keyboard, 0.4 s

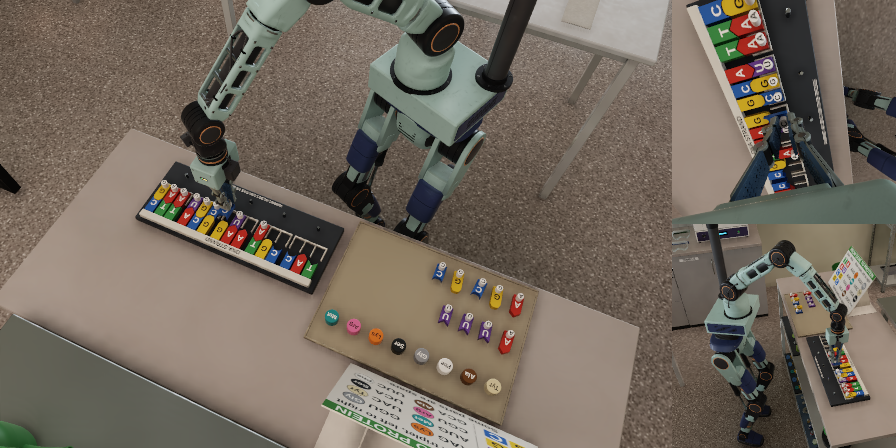R -240 1095 674, 1 100 0, 41 0 91, 13. Base. Camera 1188, 2 87 49, 100 -2 0

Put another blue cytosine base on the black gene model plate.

> a1 f11 w1 x6
